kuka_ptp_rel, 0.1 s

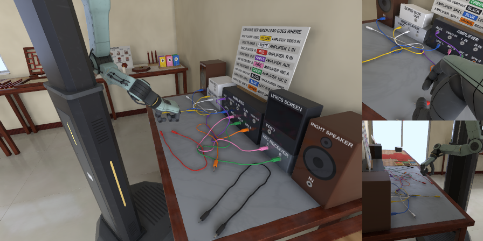R joints 96 -32 117 40 -86 -66, 212 -132 870, 14 26 -96, 89 -45 0, 9, tips 22 36 129, 24 76 130, 7 52 90, -13 48 80. Torso joints 803. Base. Camera -327 -725 1310, 64 60 -49, 66 -75 -6

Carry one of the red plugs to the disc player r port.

PTP_REL {A1 0.29, A2 0.09, A3 -0.05, A4 0.04, A5 -0.26, A6 -0.18}
GRIP(8.5)
SET_base({forward -16.6, left 0.2, turn_left -1.42})
